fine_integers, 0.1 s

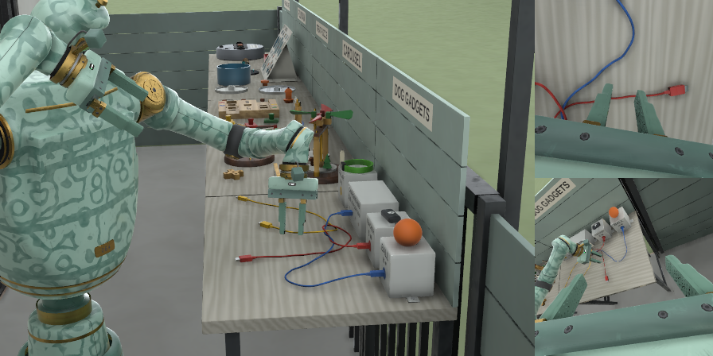R 384 -116 441, 51 60 -61, 55 -78 -31, 110. L 443 312 78, 9 -26 -96, -93 -37 1, 32. Camera 1237 -1051 712, -51 81 -31, 85 53 -2
38411,-11604,44134,-23629,-5578,-9625,11000,44265,31203,7839,24525,-16540,3323,3170

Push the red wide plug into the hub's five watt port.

38443,-11625,44129,-23632,-5569,-9629,11000,43044,30450,7730,22890,-18360,3148,3170
